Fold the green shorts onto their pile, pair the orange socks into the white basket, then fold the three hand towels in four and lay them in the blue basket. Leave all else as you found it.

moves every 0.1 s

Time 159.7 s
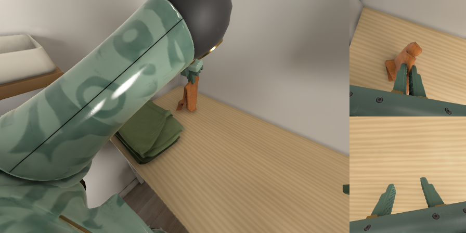C543 R614584264516596524583500445051e628556187 L523572385526590535581500441007e508505295 E534543

hold
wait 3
R500498500 L499498499
R500494499e499494499 L499494499e500497499
R499490499e498487497 L499490499e500495498
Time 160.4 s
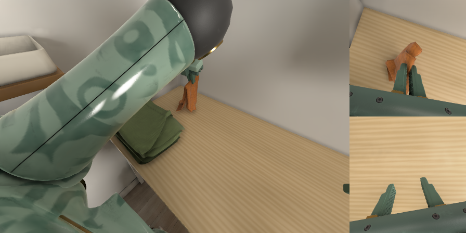C543 R615584264516596524583500445051e628557187 L524572385525590535581500441007e509505295 E534543

R499487499e498482496 L499486499e499493498
R499485499e498480496 L499485499e499491498
R500482500e497478496 L499482499e498489498
R499479500e496476496 L500479499e498487497
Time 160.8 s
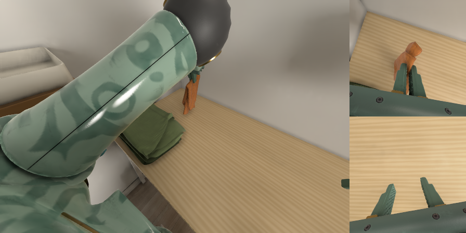C543 R617584267516596524584500445051e629555189 L525572388525590535581500441007e510509297 E534543

R499476499e496473496 L500475499e497486498
R500473499e496471497 L499473499500500499500e496485498
R499471500e497471498 L499471499e496484497
R499475500501500500500e497475498 L500475499e496485498
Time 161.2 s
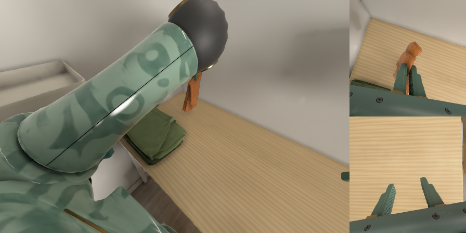C543 R619582271516596525583500445051e630553192 L528569392526590535581500441007e511512300 E534543

R499480499e497480497 L500481499e497487499
R500481499e496480498 L500481500e497487499
R500479500e496478499 L499479500e496485499
R499479500e496477499 L499478500e496484499
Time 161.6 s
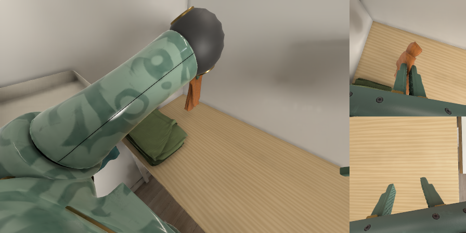C543 R621583274516595525583500445051e631552194 L530570395526590535581500441007e512515303 E534543

R499478499e496476499 L499479499e496484500
R500478499e497476499 L500479499e496484500
R500481500e497479499 L500481500e496486500
R500480500e497478499 L500480500e496485500
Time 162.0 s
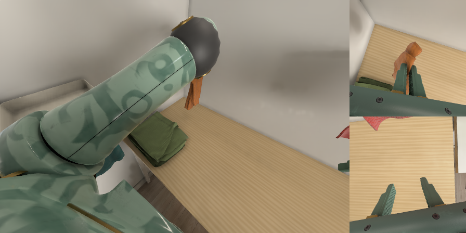C543 R623583277516595525583500445051e631551196 L532570397526590535581500441007e511518306 E534543

R499479500e497478499 L500479500e496484500
R499478499e497478500 L499478499e496484500
R500479499e497478499 L499478499e496484500
R500480499e497478499 L500480500e496485500
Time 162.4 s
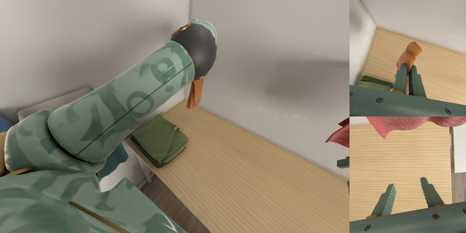C543 R625583279516595525583500445051e631551198 L534570400526590535581500441007e511520308 E534543

R500480500e497478500 L500481500e496484501
R500478500e497477500 L499479500e496483500
R499477500e497476500 L499476500e496483500
R499476499e498475500 L500476499e496482501
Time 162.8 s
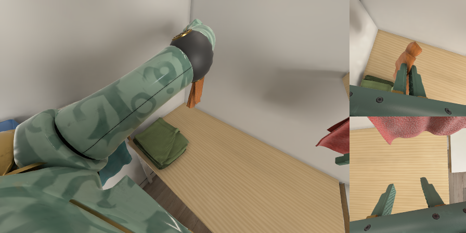C543 R626583281516595525583501445051e632551200 L535570402526590535581500441007e511522311 E534543

R500480499e498478500 L500480499e496484501
R500484499e498482500 L500485499e497487501
R500484500e498484501 L500485500e498488501
R500483500e498482501 L499483500e497486501
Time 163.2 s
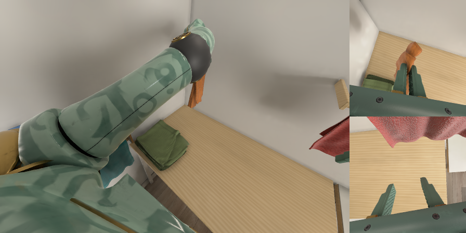C543 R627583283516596525583500445051e632549200 L536571403526590535581500441007e510523312 E534543

R499483500e498482501 L499483499e497486501
R499484499499500500500e498484501 L500484499e498488501
R500482499e498481500 L500482500e497486501
R500483500e498481499 L499482500e497486501
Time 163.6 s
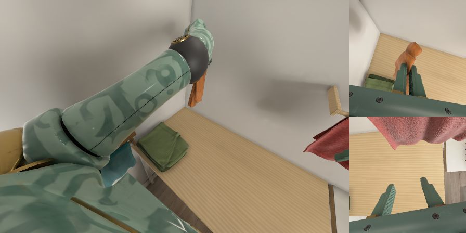C543 R628583284516596524583500445051e632548202 L537571405526590535581500441007e510523314 E534543

R499484500e499483499 L499484499e498487501
R499484500e498484499 L500485499e498487502
R500482500e499482499 L500483500500499501500e497486502
R500483499e499483499 L499483500e498486501
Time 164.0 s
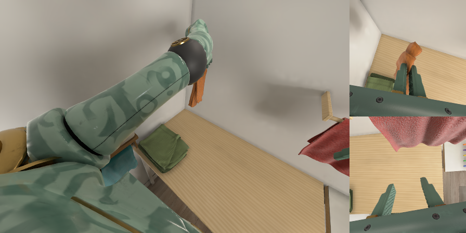C543 R629583285516596524583500445051e632548203 L538571406525590535581500441007e509526315 E534543

R500482499e498481498 L499482499500500500500e498485502
R500480500e499479499 L500480499e498484501
R499481500e499481500 L500481499e498485502
R499485500e499484499 L500485500e499488501
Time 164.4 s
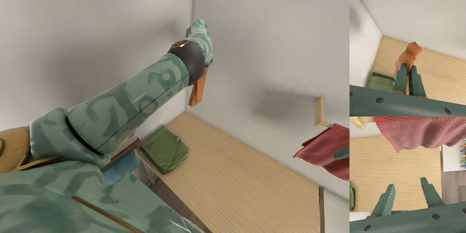C543 R629584286516596524583500445051e632548203 L538571406526590535581500441007e509527316 E534543

R500482500e499481499 L500483500e499486501
R500480500e499479499 L499480500e498484501
R499483499e499482499 L499483499e499486502
R499484499e499483499 L499485499e500487501
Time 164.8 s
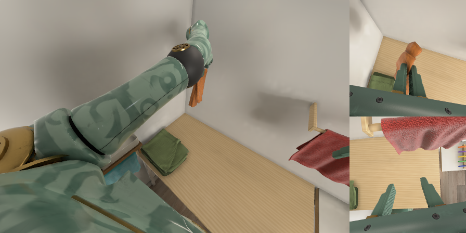C543 R630584286516596524583500445051e632548204 L539572407526590535581500441007e509529317 E534543

R500486500e499482498 L500486499500500500500e500488501
R500490500e499485498 L500489499e500491501
R500492499e500491499 L499493500e500495502
Re500496500 Le500500501
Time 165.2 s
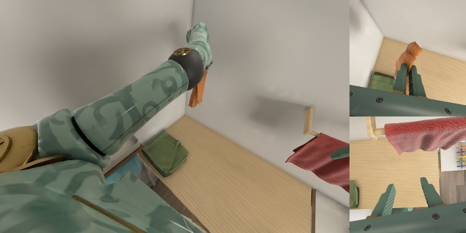C543 R630585286516596524583500445051e632547204 L539573407526590535581500441007e509530317 E534543

Re500498500 Le501501501
L500499499
L500498499500500500500
hold
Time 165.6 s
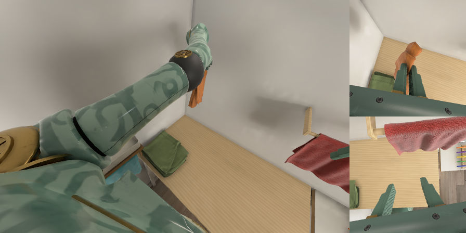C543 R630586286516596524583500445051e632547203 L539574407526590535581500441007e509531317 E534543

hold
hold
B498499501
B491496506
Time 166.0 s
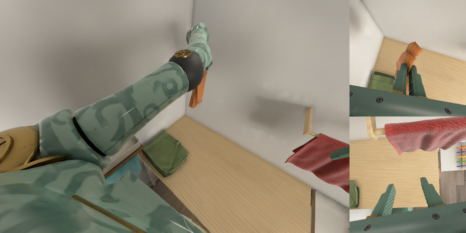C543 R630586286516596524583500445051e632547203 L539574407526590535581500441007e509531317 E534543

B481492513
B471488520
B464484525
B458481529
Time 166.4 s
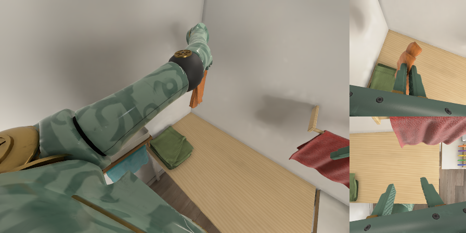C543 R630586286516596524583500445051e633547204 L539574407526590535581500441007e511531320 E534543

B455480531
L501499500 B454479532
B455479532
B459482529
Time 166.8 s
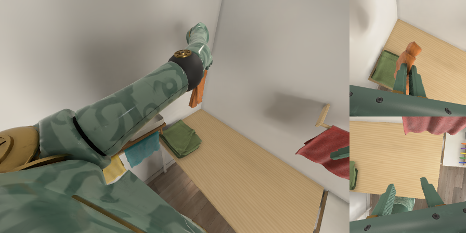C543 R630586286516596524583500445051e632547205 L539573407526590535581500441007e511531320 E534543

B465485524
B473488518
B483492512
B492497506
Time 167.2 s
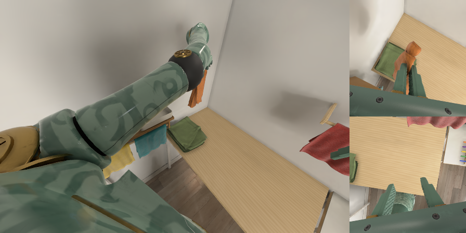C543 R630586287516596524583500445051e633547205 L539573408526590535581500441007e509531319 E534543

hold
hold
hold
hold
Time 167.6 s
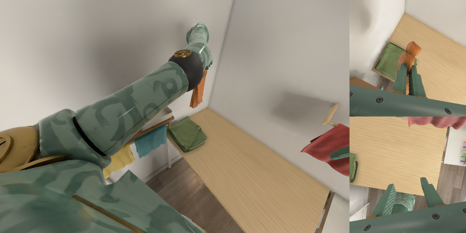C543 R630586286516596524583500445051e632547203 L539574407526590535581500441007e509531317 E534543

hold
hold
hold
hold
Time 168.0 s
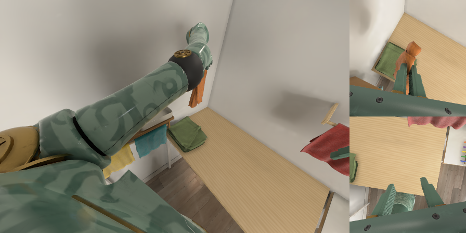C543 R630586286516596524583500445051e632547203 L539573407526590535581500441007e509531317 E534543

R499499500
hold
R500500499
R500500499
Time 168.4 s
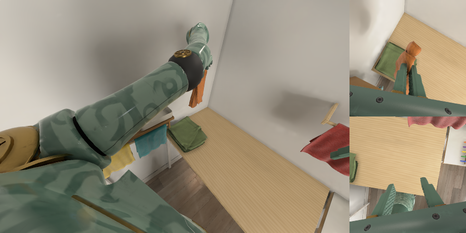C543 R630586286516596524583500445051e632547204 L539573407526590535581500441007e509531318 E534543

hold
hold
hold
hold
hold
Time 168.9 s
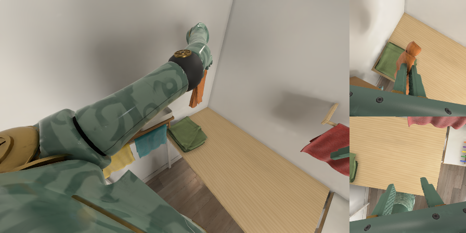C543 R630586286516596524583500445051e632547203 L539573407526590535581500441007e509531318 E534543

L496497500500498500500
L492495500500497500500
L487492499501495500500
L484489499501494500500
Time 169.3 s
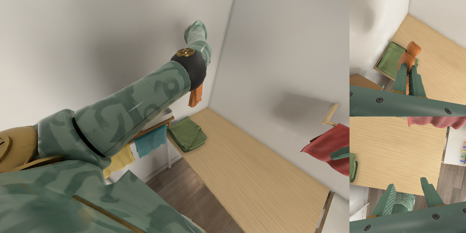C543 R630586286516596524583500445051e632547203 L536572407524590537583500444007e510530316 E534543

L480486500501492500500
L476485500501490500500
L474485500501489499500
L472484500501489499500
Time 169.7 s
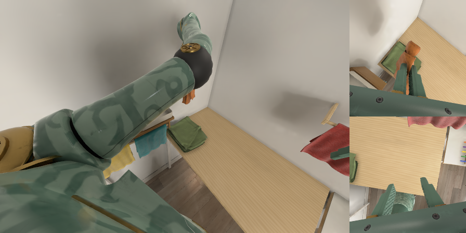C543 R630586286516596524583500445051e632547203 L524565407519589542591500458007e512527313 E534543

L472485500501489500500
L474487499501488500500
L475489498501488500500
L476491497501488500500
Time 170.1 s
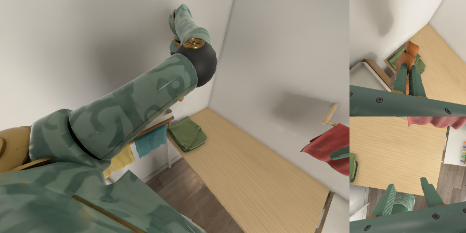C543 R630586286516596524583500445051e632547203 L513559407512588546597500474007e513525311 E534543

L478494496501488500500
L479496496501488500500
L480498496501489500500
L479500495500488500500
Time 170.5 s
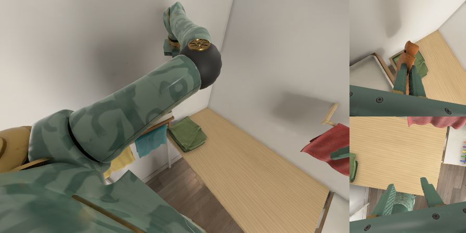C543 R630586286516596524583500445051e632547203 L505558405505587548599500489007e515525309 E534543

L479501494500488501500e505522500
L481500494501488501500e505531503
L484501494501489500500e503525503
L483501494501489500500e502516500
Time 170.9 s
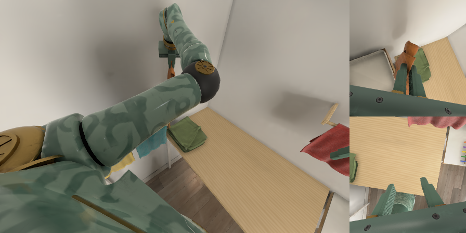C543 R630586286516596524583500445051e632547203 L497558402496587549600500509007e517534309 E534543

L482501494500488501500e500513502
L482501494500488501500e500511502
L482501494501488500500e501509500
L483502494501488500500e501508499
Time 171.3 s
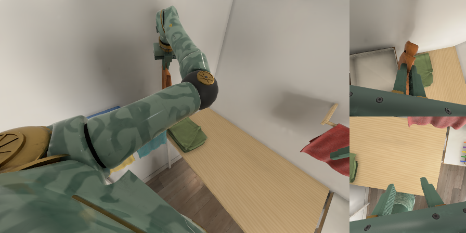C543 R630586286516596524583500445051e632547203 L489559400487586549596500526007e517539309 E534543

L484503493500488500500e500509500
L485503493500489501500e500510500
L485503494501488501500e500509500
L486504494501488500500e500508500
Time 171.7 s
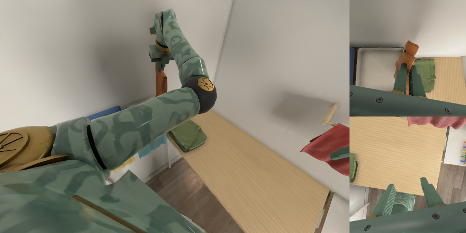C543 R630586286516596524583500445051e632547203 L483560397478586546590500543007e517543309 E534543

L487505493501489500500e500509500
L488504493500490500500
L491504494500491501500
L493504495501493501500
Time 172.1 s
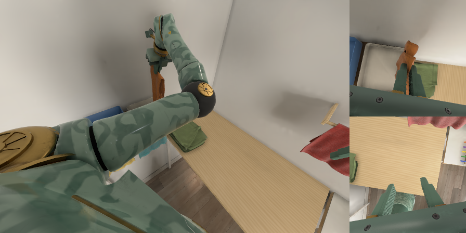C543 R630586286516596524583500445051e632547203 L478563395471585543583500555007e517546309 E534543

L495503497501495500500
L496502497500496500500
L497501498
L499500499500499500500
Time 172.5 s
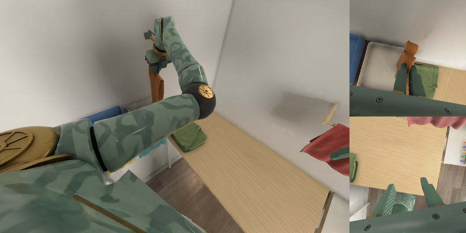C543 R630586286516596524583500445051e632547203 L477564394469585542581500559007e518547309 E534543

hold
hold
hold
L499499500
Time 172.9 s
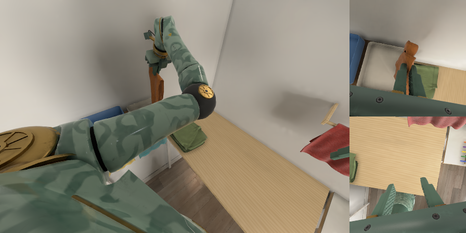C543 R630586286516596524583500445051e632547203 L477564394469585542581500559007e518547309 E534543

hold
hold
hold
hold
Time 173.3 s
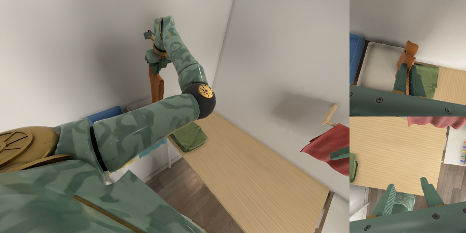C543 R630586286516596524583500445051e632547203 L477563394469585542581500559007e518547309 E534543

hold
hold
hold
hold
L500500499500501500500e499505501
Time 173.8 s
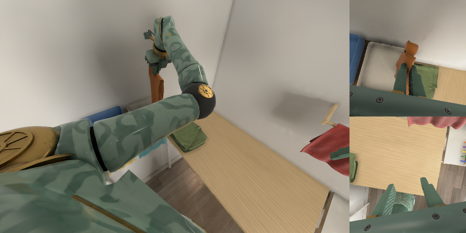C543 R630586286516596524583500445051e632547203 L477563394469585543581500559007e518547309 E534543

L500500498e499506501
L501499497500502500500e500504500
L501499496500503500500e500504500
L501500496499505500500e500506499
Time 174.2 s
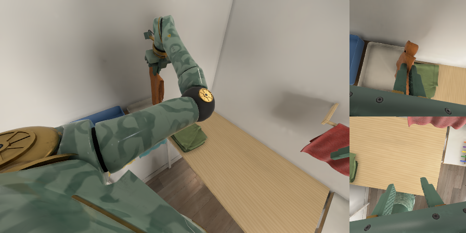C543 R630586286516596524583500445051e632547203 L478563393471585543583500555007e517549309 E534543

L501500496499505499500e499507500
L502500495499505499500e500506499
L502500495500506500500e500507499
L502500495500506500500e500507499
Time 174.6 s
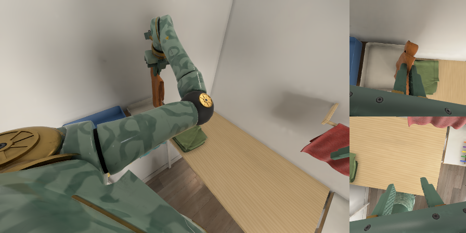C543 R630586286516596524583500445051e632547203 L479563391475586545588500547007e517552308 E534543

L502499495499506500500e500505499
L502500495499506500500e499505500
L501500496499506499500e499504500
L501500496499506499500e500503499
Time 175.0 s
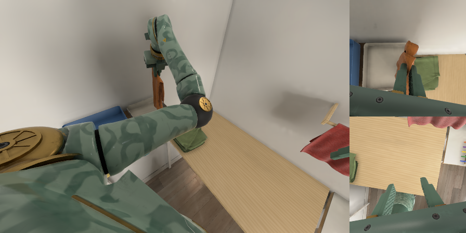C543 R630586286516596524583500445051e632547203 L480563389480586546592500539007e517554308 E534543

L501501496499506499500e500504499
L502500495499506500500e500504499
L502500496500506500500e500503499
L502500496500506499500e500503499
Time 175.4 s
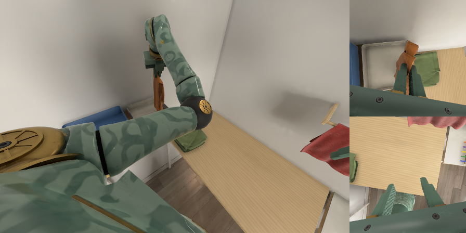C543 R630586286516596524583500445051e632547203 L481564387485587548595500530007e517556308 E534543

L501500496499506499500
L500500497499506500500
L501500497499507500500
L501501497499507500500
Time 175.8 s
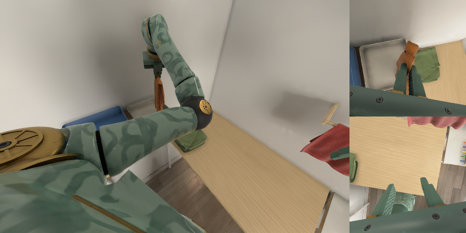C543 R630586286516596524583500445051e632547203 L481564386489587548598500522007e517556307 E534543

L501501497500506500500
L501500497500506499500e498503502
L501501497499506499500
L500503497499504500500e497507502
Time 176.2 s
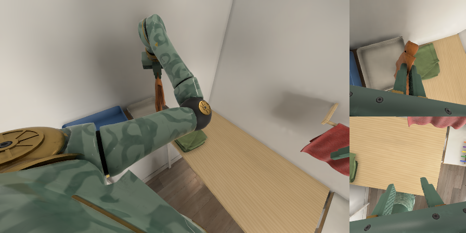C543 R630586286516596524583500445051e632547203 L482565385494588548599500512007e517557308 E534543

L500506497500503500500e497509501
L500512498500501500500e497515498
L500518498e495521498
L500521498e494524497
